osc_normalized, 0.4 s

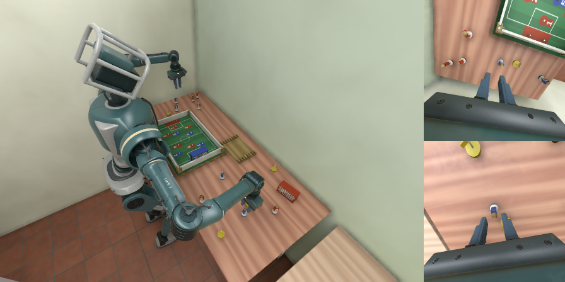R 343 -517 85, 0 0 -100, -3 100 0, 31. L 459 395 204, 0 -1 -100, -100 -6 0, 19. Base. Camera -17 -766 925, 39 58 -72, 84 -54 1

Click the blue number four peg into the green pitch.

[-0.004, 0.004, -0.108, 0.003, -0.012, -0.182, 0.44, 0.000, 0.000, 0.000, 0.000, 0.000, 0.000, 0.65, 0.000, 0.000, 0.000]
